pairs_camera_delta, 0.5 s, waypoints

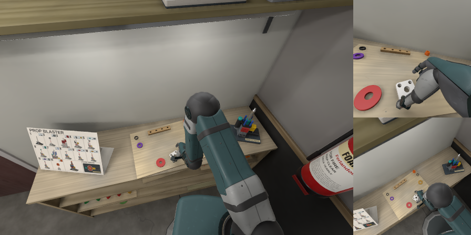R -6 218 942, -44 51 74, 15 -77 62, 59, tips 15 -3 124, 15 97 125, 6 44 74. Base. Head 11 51. Camera 927, 0 -63 -78

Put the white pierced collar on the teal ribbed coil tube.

position x=+0 y=+20 z=+25 grip=+1 thumb thumb_x=+0 thumb_y=+0 thumb_z=+0 index index_x=+0 index_y=+0 index_z=+0 middle middle_x=+0 middle_y=+0 middle_z=+0 | base forward=+0 left=+0 turn_left=+0.0
